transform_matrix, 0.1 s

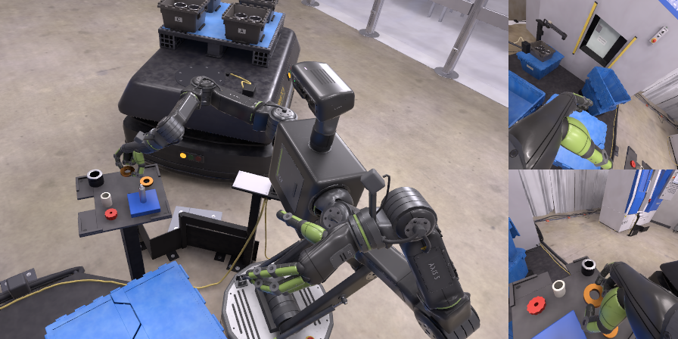R 555 -219 998, 34 28 -90, 63 -77 0, 23, tips 17 20 107, 17 73 107, 6 44 64, -10 41 57, -21 40 52. L 337 379 1340, 57 -70 -43, -65 -70 28, 96, tips 15 12 123, 21 -106 124, 4 -106 125, -13 -107 122, -28 -104 102. Base. Camera 528 706 1840, -30 -68 -67, -94 32 10
right matrix: 0.695 0.634 0.338 0.555 0.569 -0.773 0.280 -0.219 0.439 -0.002 -0.899 0.998; gripper: 0.023; thumb: 0.017 0.020 0.107; index: 0.017 0.073 0.107; middle: 0.006 0.044 0.064; ring: -0.010 0.041 0.057; little: -0.021 0.040 0.052
left matrix: 0.497 -0.654 0.570 0.337 -0.120 -0.702 -0.702 0.379 0.859 0.281 -0.428 1.340; gripper: 0.096; thumb: 0.015 0.012 0.123; index: 0.021 -0.106 0.124; middle: 0.004 -0.106 0.125; ring: -0.013 -0.107 0.122; little: -0.028 -0.104 0.102
base: 0.000 0.000 0.000

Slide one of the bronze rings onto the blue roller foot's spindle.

right matrix: 0.648 0.694 0.314 0.538 0.623 -0.720 0.305 -0.178 0.438 -0.002 -0.899 1.017; gripper: 0.008; thumb: 0.017 0.031 0.104; index: 0.018 0.064 0.104; middle: 0.006 0.045 0.063; little: -0.021 0.041 0.051
left matrix: 0.497 -0.654 0.570 0.337 -0.120 -0.702 -0.702 0.379 0.860 0.280 -0.427 1.340
